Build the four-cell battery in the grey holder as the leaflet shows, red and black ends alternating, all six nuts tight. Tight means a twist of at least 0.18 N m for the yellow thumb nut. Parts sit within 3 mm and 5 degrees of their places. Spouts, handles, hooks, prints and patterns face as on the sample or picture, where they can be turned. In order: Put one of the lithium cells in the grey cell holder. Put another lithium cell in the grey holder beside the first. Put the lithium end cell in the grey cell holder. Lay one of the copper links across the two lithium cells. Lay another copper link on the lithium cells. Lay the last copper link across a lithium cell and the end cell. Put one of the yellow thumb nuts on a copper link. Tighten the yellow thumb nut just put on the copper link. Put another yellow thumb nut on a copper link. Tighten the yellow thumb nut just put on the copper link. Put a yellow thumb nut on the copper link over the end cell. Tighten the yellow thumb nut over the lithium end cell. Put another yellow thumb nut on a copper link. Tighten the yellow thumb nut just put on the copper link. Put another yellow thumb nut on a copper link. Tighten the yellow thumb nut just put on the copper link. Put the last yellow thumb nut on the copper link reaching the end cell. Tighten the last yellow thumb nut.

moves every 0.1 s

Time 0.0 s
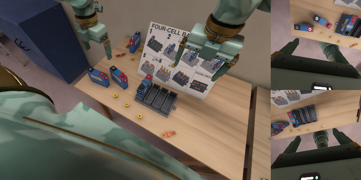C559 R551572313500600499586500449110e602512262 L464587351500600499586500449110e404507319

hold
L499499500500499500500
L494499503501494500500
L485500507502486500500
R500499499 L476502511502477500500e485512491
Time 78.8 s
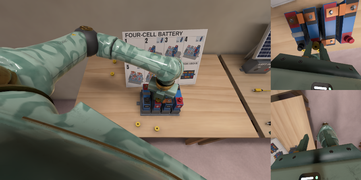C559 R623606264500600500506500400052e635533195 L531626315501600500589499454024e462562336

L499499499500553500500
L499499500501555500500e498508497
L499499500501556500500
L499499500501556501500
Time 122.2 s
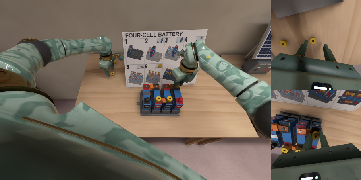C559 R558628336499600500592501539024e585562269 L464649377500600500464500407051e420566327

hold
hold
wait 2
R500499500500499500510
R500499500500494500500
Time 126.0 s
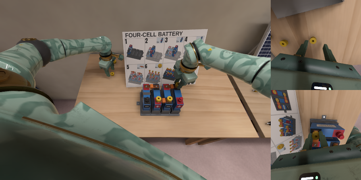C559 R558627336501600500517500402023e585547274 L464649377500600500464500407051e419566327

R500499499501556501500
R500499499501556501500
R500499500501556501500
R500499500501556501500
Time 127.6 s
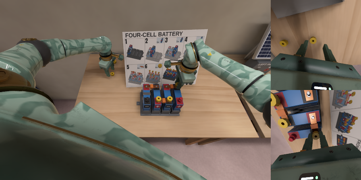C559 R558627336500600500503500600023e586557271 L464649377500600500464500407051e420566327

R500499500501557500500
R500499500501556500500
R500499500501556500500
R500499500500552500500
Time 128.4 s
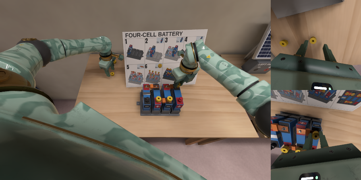C559 R558627336500600500592500539023e585562269 L464649377500600500464500407051e420566327

hold
hold
hold
R499498499
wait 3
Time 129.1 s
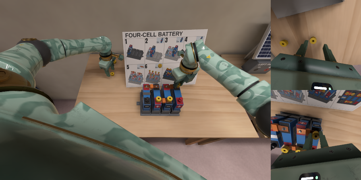C559 R558627336500600500592500539023e585562269 L464649377500600500464500407051e420566327

R500497499500499500511 L502502501501494500500
R500497499500495500500 L503506504501488500500
R500498499500478499500 L504511505500486500500
R500501499500461499500 L503515505500487500500
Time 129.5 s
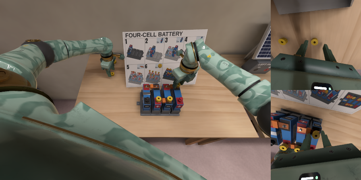C558 R558627336500600500585500552034e586561270 L465652379500600500477500403051e423568328

R500500500500454500500 L502515502500492500500
R500499500500452500500 L501512500500497500460
R500499499500451499500 L499507499501500500460
R500499499500451499500 L499502499501501500460
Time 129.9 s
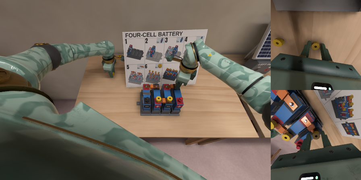C559 R558627336500600501531499595034e587557270 L465657379500600500484500401025e426570327

R500499499500452499500 L500500500500500500475
R500500500499452500500 L500500500
R500500500499451500500
R500500500500454500500
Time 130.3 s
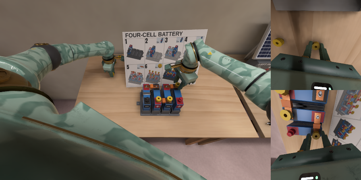C559 R558627336500600500460500591034e587554272 L465657379500600500484500401024e426570327

R500499500501469500500
R500499499500485500466
hold
R500500500500503500500
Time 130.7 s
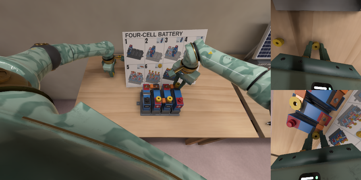C559 R558627336500600500434500575025e587553272 L465657379500600500484500401024e426570327

R500500500500519500500
R500500500500535500500
R500500500500542500500
R500500499500543500500e499509497
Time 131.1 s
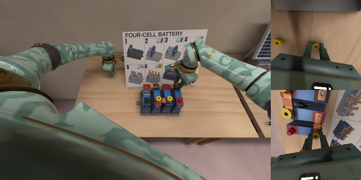C559 R558627336500600500471500596024e587554271 L465657379500600500484500401024e426570327

R500500499500544501500
R500500499500544501500
R499500499500544500500
R499500499501543500500
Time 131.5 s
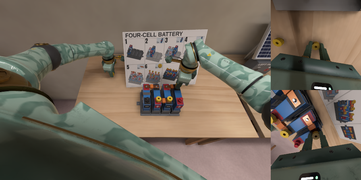C559 R558627336501600500536500593024e586558271 L465657379500600500484500401024e426571327

R499500499501537501500
R500500499501532501500
R499500499501529501500
R499500499501528501500
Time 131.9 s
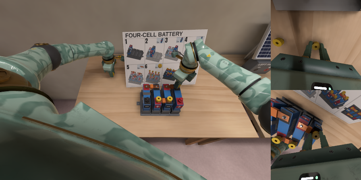C559 R558627336501600500576500565024e586560270 L465657379500600500484500401024e426571327

R499500499501529501500
R499501499501528501500
R499501499501522501500
R500499499500494500500
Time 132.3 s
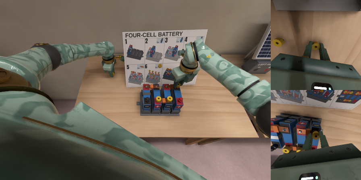C559 R558627336500600500594500533024e585561269 L465657379500600500484500401024e426571327

hold
hold
hold
hold
R500499499500498500510
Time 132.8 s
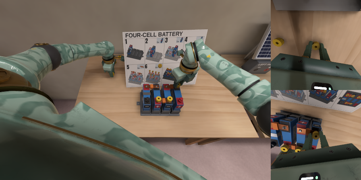C559 R558627336500600500591500542024e586561270 L465657379500600500484500401024e426571327

hold
hold
hold
R500496500 L500496499
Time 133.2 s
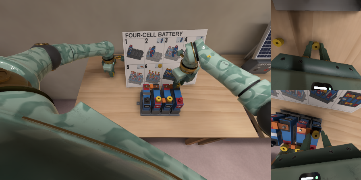C559 R558627336500600500590500543034e586561270 L465658379500600500484500401024e426571327

R501487499500499499500 L501486498500498500500
R505478494500498499526 L503474494500492500500
R513474485500497500500 L507465484500479500500
R523476475500495501500 L513461474500467500500
